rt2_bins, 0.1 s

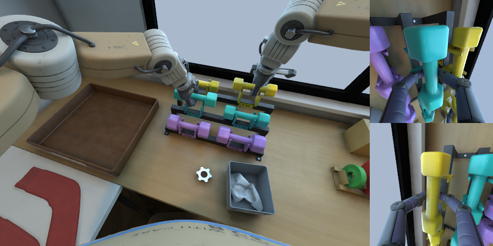R 577 -271 208, 44 -15 -88, -84 27 -47, 16, tips 0 -14 145, 0 19 146. L 566 -46 166, 44 -34 -83, 80 -26 54, 14, tips 0 14 146, 0 -16 145. Base. Head 0 52. Camera 99 -3 596, 61 0 -79, 0 -100 0

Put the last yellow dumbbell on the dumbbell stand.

0 128 128 123 128 128 128 252 128 128 128 128 128 128 128 128 120 128 128 128 255 128 128 128 128 128 128 128 128 128 128 128
